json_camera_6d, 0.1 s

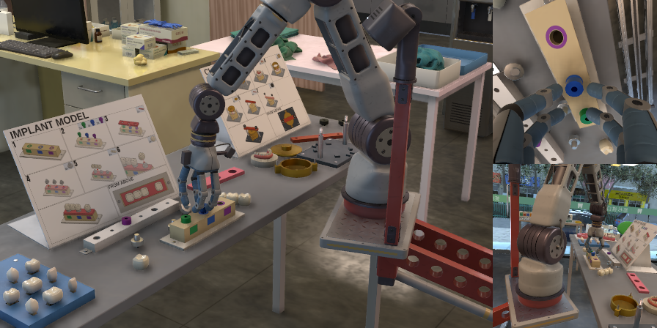R -118 94 1786, -11 95 30, 57 31 -76, 29, tips 18 -22 146, 18 23 146, -18 22 146, -18 -22 146. Base. Camera 826, 0 -93 -37
{"arm": {"position": [-0.118, 0.094, 1.786], "rotation": [0.813, -0.090, 0.575, 0.572, 0.305, -0.761], "gripper": 0.029, "thumb": [0.018, -0.022, 0.146], "index": [0.018, 0.023, 0.146], "middle": [-0.018, 0.022, 0.146], "ring": [-0.018, -0.022, 0.146]}, "base": [0.000, 0.000, 0.000]}

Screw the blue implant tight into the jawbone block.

{"arm": {"position": [-0.112, 0.096, 1.782], "rotation": [0.476, -0.203, 0.856, 0.878, 0.170, -0.448], "gripper": 0.029, "thumb": [0.018, -0.022, 0.146], "index": [0.018, 0.023, 0.146], "middle": [-0.018, 0.022, 0.146], "ring": [-0.018, -0.022, 0.146]}, "base": [0.000, 0.000, 0.000]}
